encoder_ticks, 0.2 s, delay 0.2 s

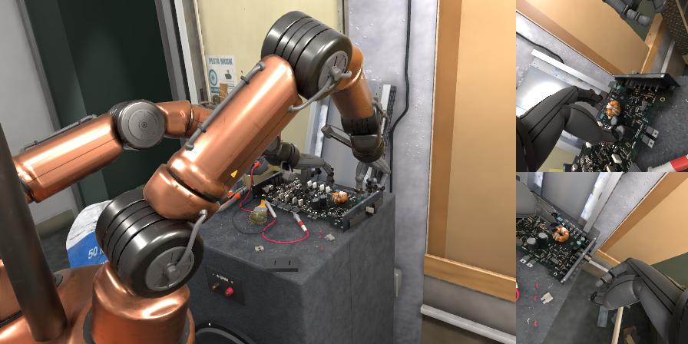R joints 32 33 11 92 -37 29 38, 528 -385 115, -12 30 -95, 80 -53 -27, 6, tips 13 26 105, 13 52 106, 6 36 62, -8 33 55. L joints -33 81 -6 48 2 12 -22, 625 -261 77, 21 -12 -97, -66 71 -23, 48, tips 13 -9 105, 20 -69 105, 5 -69 105, -8 -34 55. Torso joints 8. Camera -396 -509 579, 85 34 -39, 33 -94 -10
2411,2420,2170,3092,1623,2377,2485,6,13,26,105,13,52,106,6,36,62,-8,33,55,1672,2975,1984,2598,2066,2180,1802,48,13,-9,105,20,-69,105,5,-69,105,-8,-34,55,8

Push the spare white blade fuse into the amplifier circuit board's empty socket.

2470,2528,2266,2826,1733,2637,2302,6,13,26,105,13,53,106,6,36,62,-8,33,56,1735,2947,2124,2651,1996,2162,1639,48,13,-9,105,20,-70,105,5,-69,105,-8,-34,54,8
